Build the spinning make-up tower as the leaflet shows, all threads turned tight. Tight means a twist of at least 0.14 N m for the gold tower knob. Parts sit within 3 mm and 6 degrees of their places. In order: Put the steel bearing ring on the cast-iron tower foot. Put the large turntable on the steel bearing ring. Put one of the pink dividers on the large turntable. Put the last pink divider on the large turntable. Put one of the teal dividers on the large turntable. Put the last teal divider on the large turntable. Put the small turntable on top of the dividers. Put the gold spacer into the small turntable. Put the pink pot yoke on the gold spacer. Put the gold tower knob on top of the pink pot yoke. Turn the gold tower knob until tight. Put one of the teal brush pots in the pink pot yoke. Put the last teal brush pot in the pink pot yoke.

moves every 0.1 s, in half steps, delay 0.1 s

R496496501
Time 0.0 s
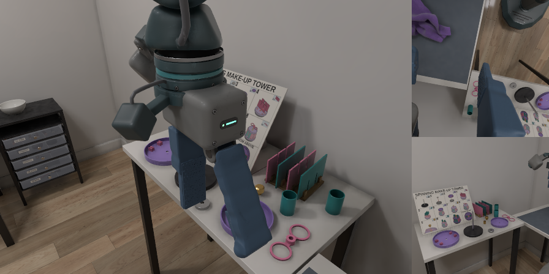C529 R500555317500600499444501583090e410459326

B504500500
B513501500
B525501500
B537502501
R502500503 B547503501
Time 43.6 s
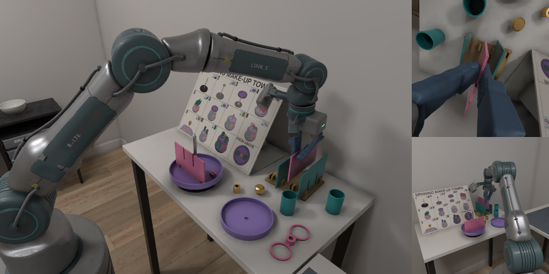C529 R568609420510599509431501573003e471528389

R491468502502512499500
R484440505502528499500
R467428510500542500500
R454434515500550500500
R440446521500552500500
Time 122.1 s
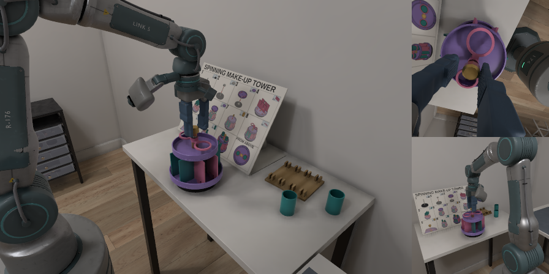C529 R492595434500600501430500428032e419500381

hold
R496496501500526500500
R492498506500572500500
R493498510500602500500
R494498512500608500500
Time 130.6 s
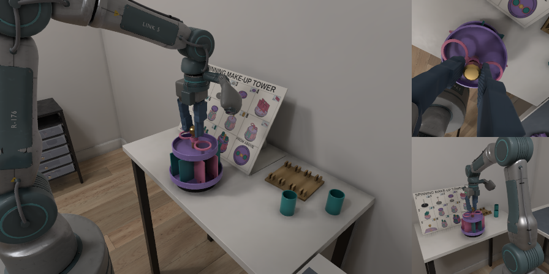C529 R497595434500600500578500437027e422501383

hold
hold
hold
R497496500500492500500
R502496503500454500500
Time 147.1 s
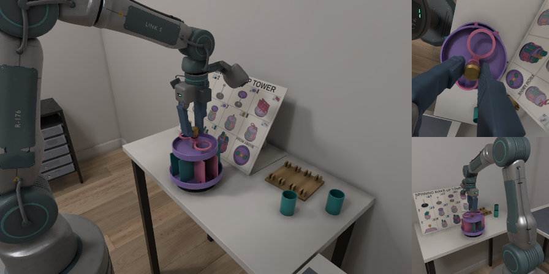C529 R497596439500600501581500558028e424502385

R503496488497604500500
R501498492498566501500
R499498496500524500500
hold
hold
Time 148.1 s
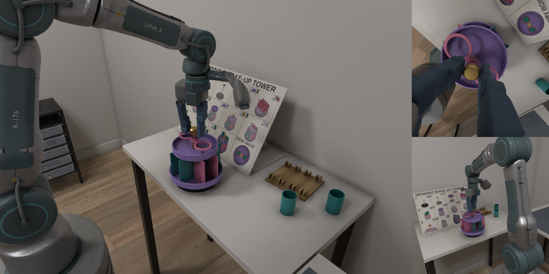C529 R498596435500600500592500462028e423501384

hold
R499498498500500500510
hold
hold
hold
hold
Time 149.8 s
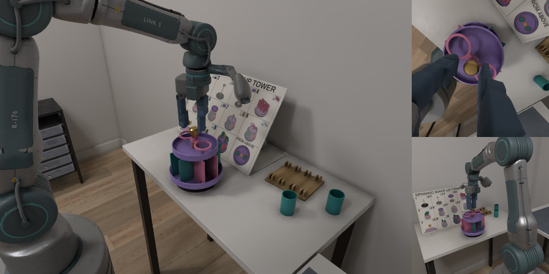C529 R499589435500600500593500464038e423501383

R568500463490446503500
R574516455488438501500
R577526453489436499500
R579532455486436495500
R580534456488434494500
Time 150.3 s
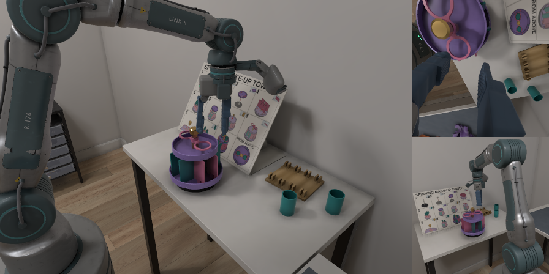C529 R516591425500600490599501511051e434505387

R580536456490434493500
R580536456490436490500
R581538458489436489500
R581542458490436487500
R579544459493436488500
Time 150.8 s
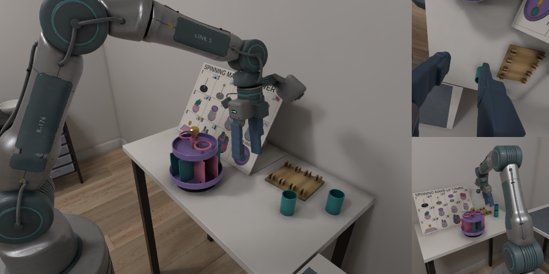C529 R539601413514598483574500567051e445510388

R578544460495436486500
R576546464495440486500
R558542473496456488500
R533536484498472491500
R512518493501486494500
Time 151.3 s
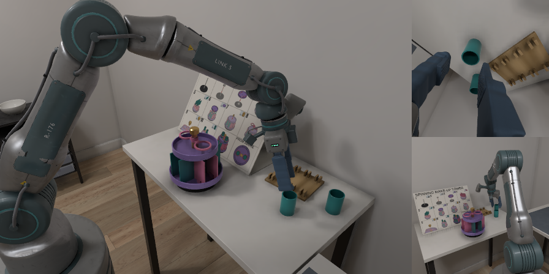C529 R559614403531595490528501596051e455514385

hold
hold
hold
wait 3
R497496502
hold
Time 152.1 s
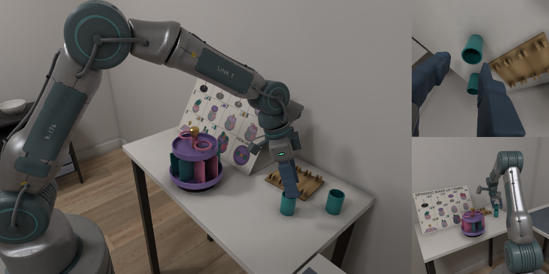C529 R561616402534594493522500597051e456515384

hold
hold
R498518501
R500538503
R498542501
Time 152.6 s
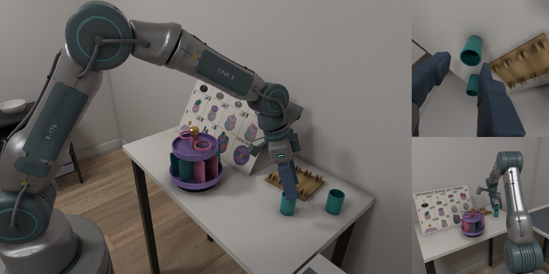C529 R561621403533594492522500597051e457516385

R497532500
R498524497
R498518497
R496510498
hold
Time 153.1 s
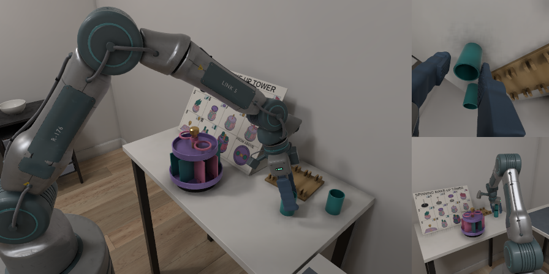C529 R561628402533594493522500597051e460518385

hold
R497496500500500500483
hold
hold
hold
hold
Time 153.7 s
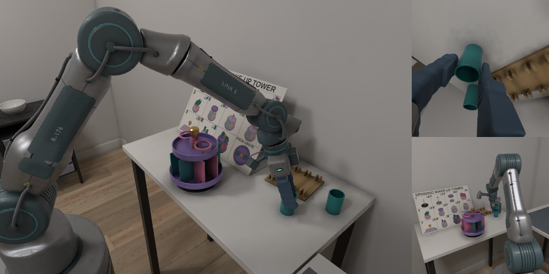C529 R561628402533594493522500597039e460518385

hold
R498492501500500500493
R498474501500500500504
R497452500
R497444500
R497450500
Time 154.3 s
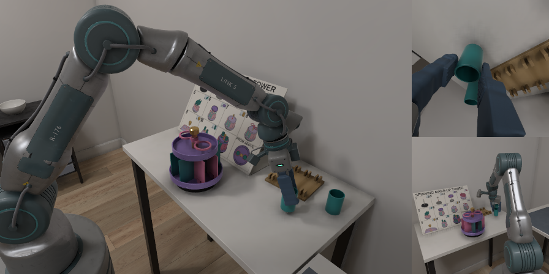C529 R561623402533594493522500597039e458516385

R497472500
R497488500
hold
hold
R480478510500504500500
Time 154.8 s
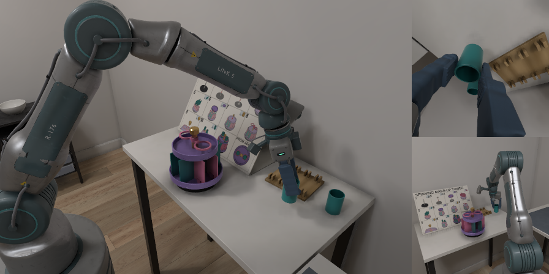C529 R561616402533594493522500597039e456515384

R459458522500506500500
R434444533499510498500
R422444540500514500500
R415444543500516503500
R413446544500516503500
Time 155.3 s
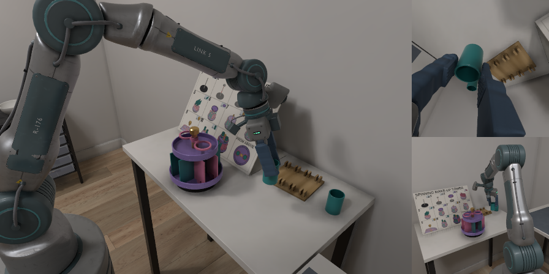C529 R547605410533594490531499595039e444508385

R413448544498516501500
R412450543501516502500
R412450543501516502500
R410452544500516503500
R410456547500516503500
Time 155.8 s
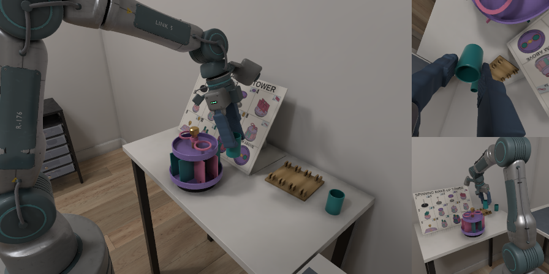C529 R523591422531594485546499589039e427502384

R414462546501516502500
R428480535501512502500
R450496523500508503500
R474502512
R492500503501502502500
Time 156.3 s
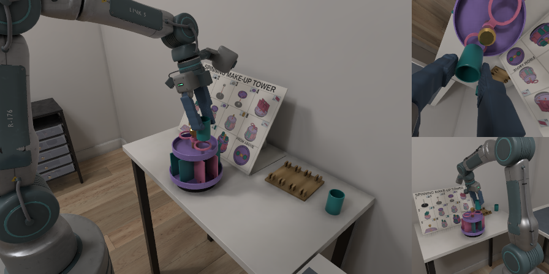C529 R505585432529594481555500583039e418500383

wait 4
R499498498
hold
hold
R499514498
R499528498499500498500
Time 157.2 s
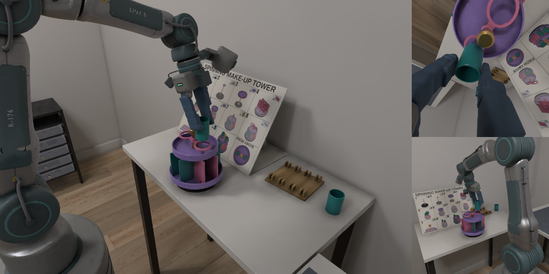C529 R505586432528594482556500583039e417500383

R499530498
R499524498
R499522498
R499524498
R499524498
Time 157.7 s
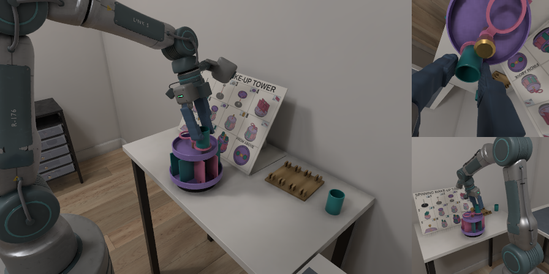C529 R505594432529594481556500583039e419500385

R497522500
R497512500
hold
hold
R499500498500500500511
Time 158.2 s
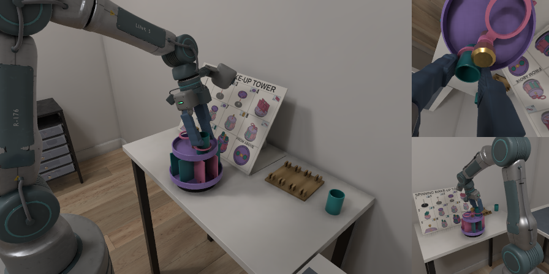C529 R505598432529594481556500583039e420501386

hold
hold
R499496498
hold
R500496500
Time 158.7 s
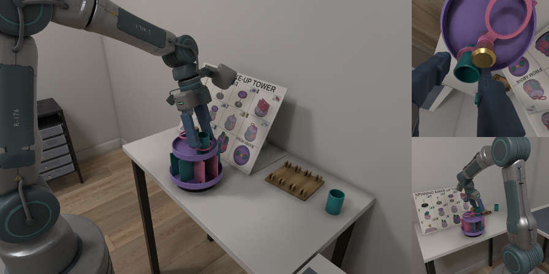C529 R505598432529594481556500583050e420501386

R501498502
hold
hold
hold
R499468498
R503444498
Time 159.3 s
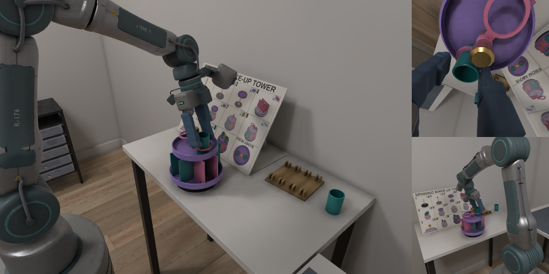C529 R505598432529594481556500583050e421501386

R523448490500494500500
R548472483500488500500
R576498474500482500500
R591514468500478500500
R599522464502476499500
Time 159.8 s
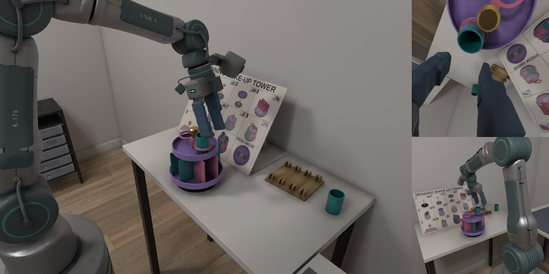C529 R515589429530594483548500588050e423501385

R600524466502476499500
R597524465500476497500
R598526467500476497500
R598526467500476497500
R598528467500476497500
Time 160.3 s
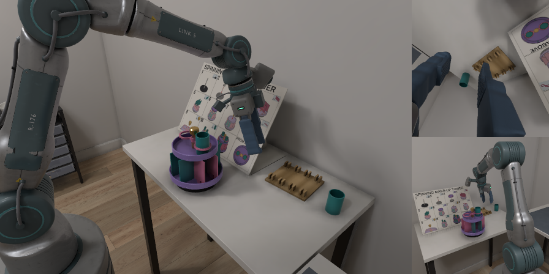C529 R543597420532594491527500596050e439507387

R596528467500476497500
R596530467500478497500
R597532468500478500500
R595532470499476498500
R592536469500476497500
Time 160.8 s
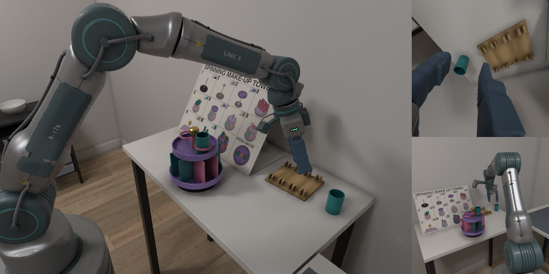C529 R570605410533594498506500600050e460518386

R586536471500478497500
R566536477500484497500
R542532485500490497500
R518514494
R503502500
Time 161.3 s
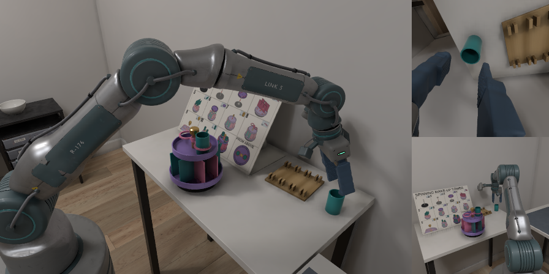C529 R590616403533594504488500599050e477532383

hold
hold
hold
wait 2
R497496502
hold
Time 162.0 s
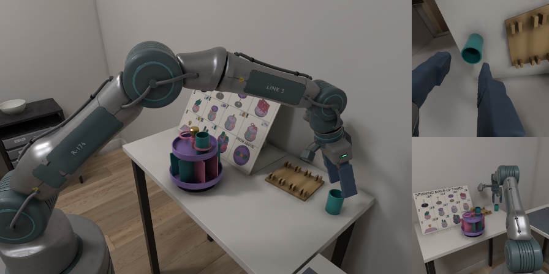C529 R591617403534594504488500599050e477533383

hold
R497496500
hold
R497508500
R496528501
R496540498
R496536498
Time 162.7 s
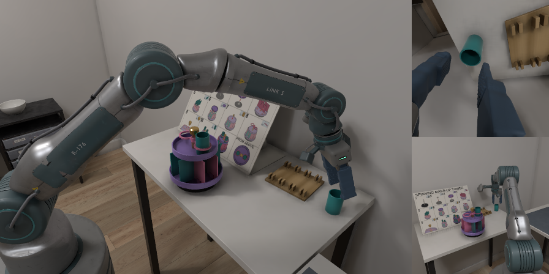C529 R590619403534594504488500599050e478533384

R496528498
R499520498
R498514497
hold
hold
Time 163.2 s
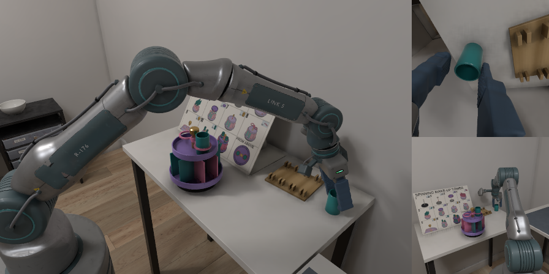C529 R590628403534594504488500599050e479535384

hold
R498496501500500500483
hold
hold
hold
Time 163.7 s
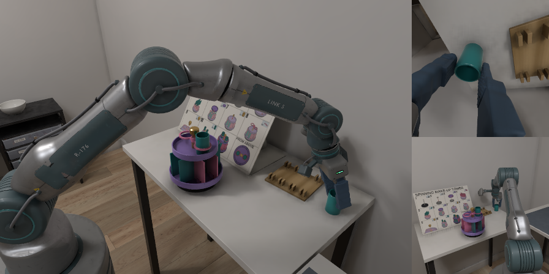C529 R591628403534594504488500599039e479536384

R497484500
R497462500500500500493
R497446500500500500504
R496444501
R497460500
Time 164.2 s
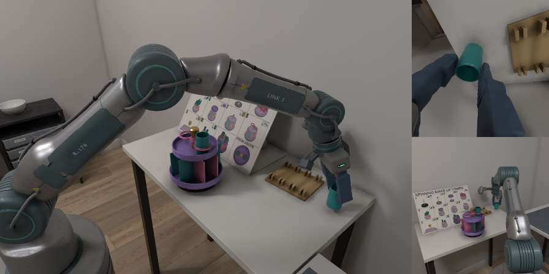C529 R591621403534594504488500599039e478534383

R497482500
hold
hold
hold
hold
R480474507500492500500
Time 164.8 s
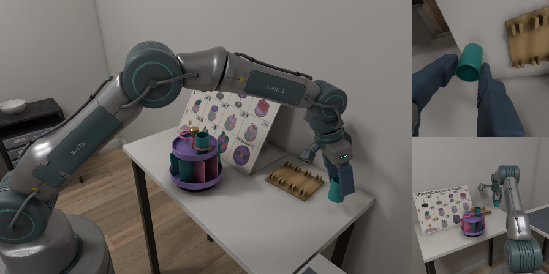C529 R590617403534594504488500599039e477533383

R459454516500484500500
R437442526500476500500
R420446534500468500500
R414448536500464500500
R411450536501464502500
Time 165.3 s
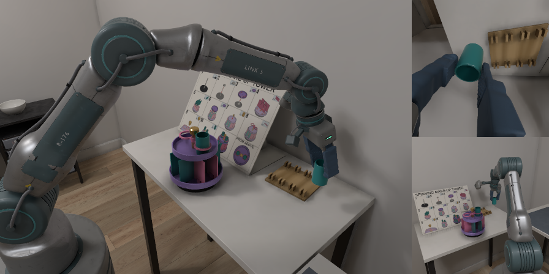C529 R576605409533594511467501594039e466522382

R411452536501464502500
R412452537500464503500
R411452536500464503500
R411452536500464503500
R411452536501464502500
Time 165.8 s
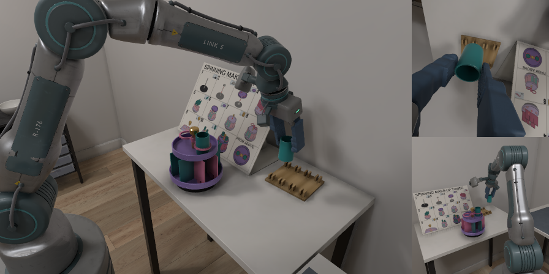C529 R553592418527594521437501578039e447509381

R411452536501464502500
R411452536500464503500
R411452536500464503500
R411452536501464502500
R411452536501464502500
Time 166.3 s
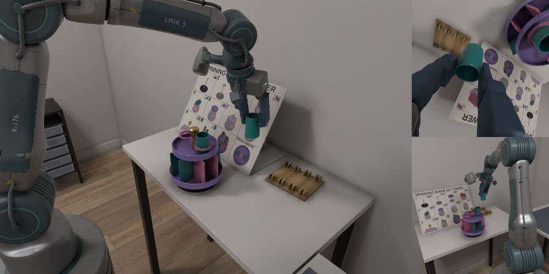C529 R529580428518594529415500553039e430502379

R410452534500464500500
R410452534498464501500
R410450534500464503500
R413452534500464503500
R413456534501464502500
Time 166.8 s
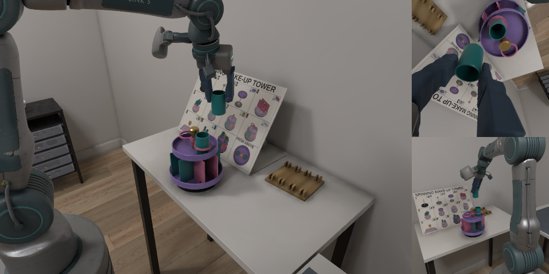C529 R506567438508594533402501522039e416499376

R413466532501464502500
R421504528500466503500
R431546525500472503500
R455578517501482502500
R476590508501490502500
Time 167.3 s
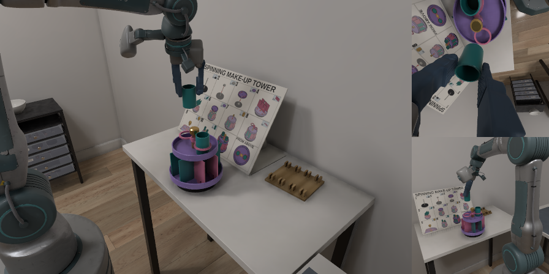C529 R485570446498594534400500492039e408498373

R490578503
R496556501
R498526497
R498506497
hold
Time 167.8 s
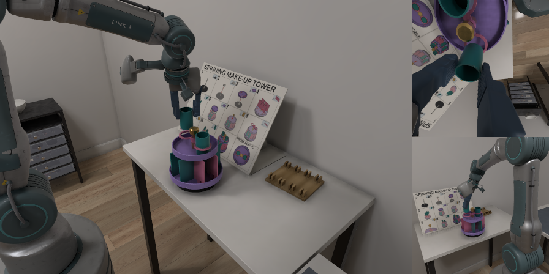C529 R483585447496594534401499489039e410498374

hold
hold
hold
R499498498
R500498497
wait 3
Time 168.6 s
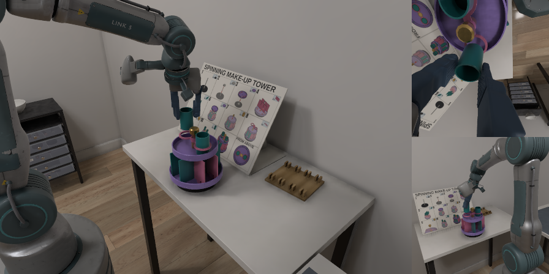C529 R484585446496594534401499489039e410498374

R498514497
R498528497
R498530497500500497500
R498524497
R499522498
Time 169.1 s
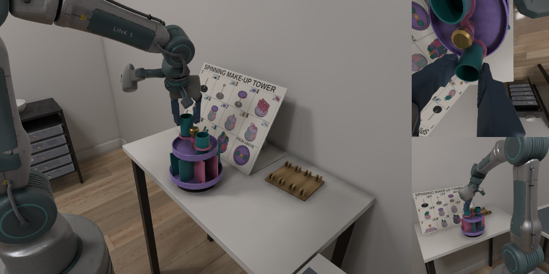C529 R483591446497594534401500489039e411498375

R500524500
R499524498
R499520498
R499512498500500500500
hold
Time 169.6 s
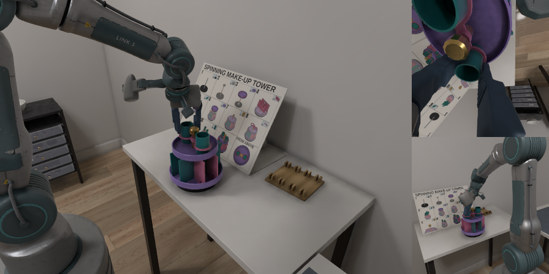C529 R484598446497594534401500489039e413499376

hold
hold
R499498498500500500511
hold
hold
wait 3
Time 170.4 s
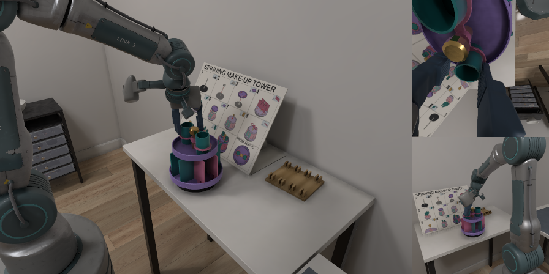C529 R484598446496594534401500489050e413499376

R496498498
R494498499
hold
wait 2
R499470498
R495440496500500500530
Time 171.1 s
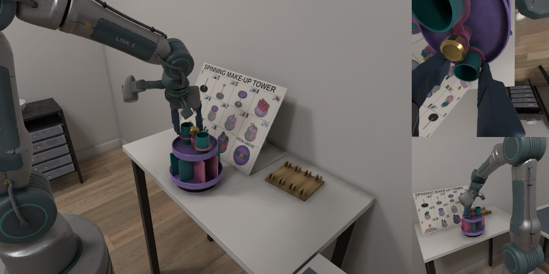C529 R483598446496594534401500489050e413499376

R482422483
R469416473
R457420460
R449434453
R454462460
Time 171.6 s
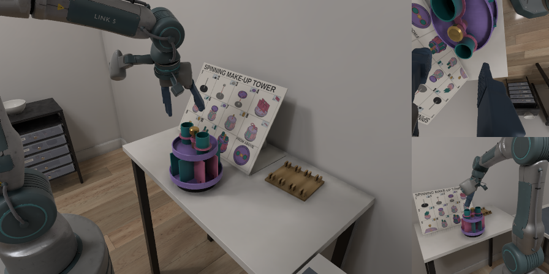C529 R477579441497594534401500490080e401498369

R465488471
R483500485
hold
R499500498
hold
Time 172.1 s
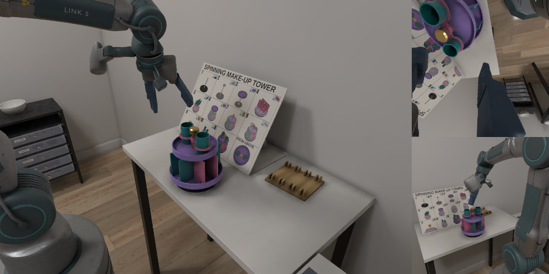C529 R470574434497594534401500490080e392498363

hold
hold
hold
hold
hold
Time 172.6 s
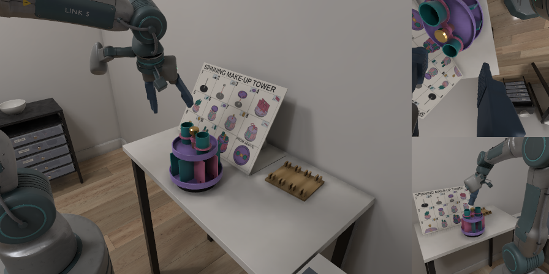C529 R470574434496594534401500489080e392498363

hold
hold
hold
hold
hold
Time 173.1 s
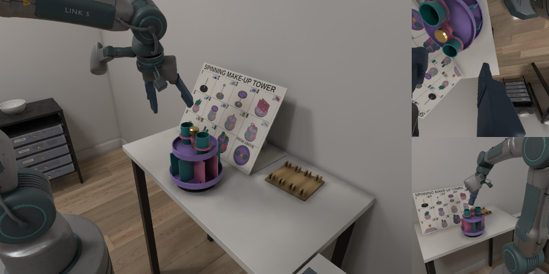C529 R470574434496594534401500489080e392498363

done
